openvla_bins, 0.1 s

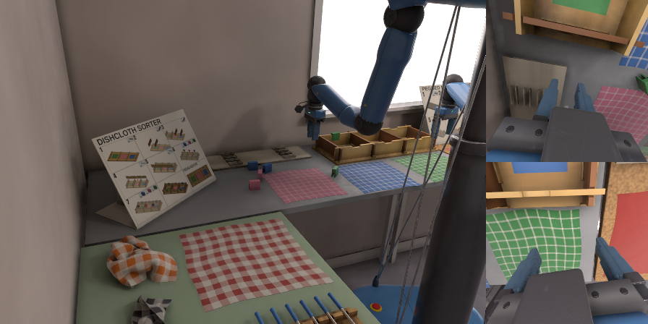R 880 -125 1675, 0 92 38, 88 -17 43, 93. L 306 -115 1659, 0 92 38, 32 36 -88, 30. Base. Camera 629, 0 -93 -38

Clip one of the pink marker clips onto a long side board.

128 128 128 128 128 128 251 118 133 117 129 130 128 90 128 128 128
